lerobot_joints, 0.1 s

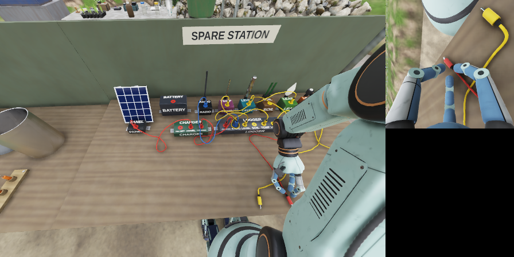R joints 24 16 129 -20 66 -18, 134 -172 33, -71 -9 -70, 69 9 -72, 20, tips 0 -18 147, 15 9 146, -16 9 147. Torso joints 141. Base. Head -3 54. Camera 57 206 582, 58 -3 -81, -5 -100 0
{"j1.pos": 23.7, "j2.pos": 15.6, "j3.pos": 129.0, "j4.pos": -19.7, "j5.pos": 66.3, "j6.pos": -17.8, "grip.pos": 14, "thumb_x.pos": 0.0, "thumb_y.pos": -18.4, "thumb_z.pos": 146.6, "index_x.pos": 15.4, "index_y.pos": 8.8, "index_z.pos": 146.4, "middle_x.pos": -16.0, "middle_y.pos": 8.8, "middle_z.pos": 146.6, "t1.pos": 141.4, "forward.pos": 0.0, "left.pos": 0.0, "turn_left.pos": 0.0, "pan.pos": -2.9, "tilt.pos": 54.4}

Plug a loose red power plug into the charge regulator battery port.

{"j1.pos": 24.4, "j2.pos": 16.7, "j3.pos": 130.7, "j4.pos": -20.7, "j5.pos": 63.5, "j6.pos": -17.1, "grip.pos": 14, "thumb_x.pos": 0.0, "thumb_y.pos": -17.8, "thumb_z.pos": 146.3, "index_x.pos": 15.5, "index_y.pos": 9.5, "index_z.pos": 146.1, "middle_x.pos": -15.9, "middle_y.pos": 8.7, "middle_z.pos": 146.6, "t1.pos": 141.4, "forward.pos": 0.0, "left.pos": 0.0, "turn_left.pos": 0.0, "pan.pos": -3.0, "tilt.pos": 54.3}
